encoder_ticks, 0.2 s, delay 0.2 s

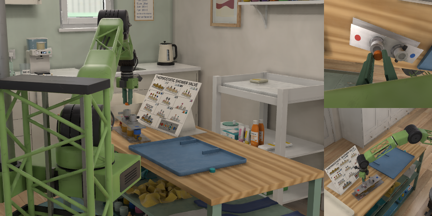R joints -18 62 56 0 62 32, 1067 323 149, 0 0 -100, -25 -97 0, 22. Torso joints 725. Base. Camera -1147 -697 628, 92 34 -20, 35 -94 0
1846,2753,2690,2047,2752,2415,22,725,0,0,2048

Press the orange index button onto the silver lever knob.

1845,2762,2690,2047,2738,2416,13,726,0,0,2048
